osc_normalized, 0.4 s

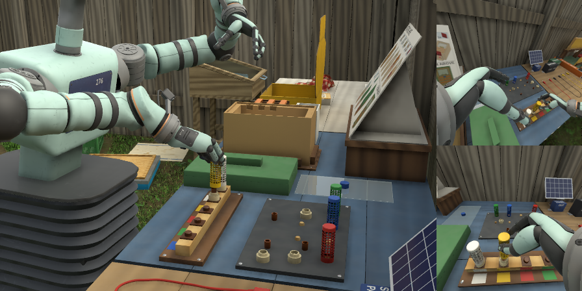R 505 -118 976, 19 64 -74, 96 -28 0, 9, tips 12 24 105, 13 55 106, 6 37 55. L 480 87 1185, -9 -78 -62, -99 2 13, 81, tips 13 10 103, 18 -89 104, 3 -89 105. Base. Camera 926 -1178 1351, -35 89 -29, 93 36 0

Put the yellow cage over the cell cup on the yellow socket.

[-0.024, 0.006, -0.002, 0.000, -0.005, 0.010, 1.00, 0.000, 0.000, 0.000, 0.000, 0.000, 0.000, 0.000, 0.000, 0.000, 0.002, 0.000, -0.001, 0.000, 0.000, 0.000, -1.00, 0.000, 0.000, 0.000, 0.000, 0.000, 0.000, 0.000, 0.000, 0.000, 0.000, 0.000, 0.000]
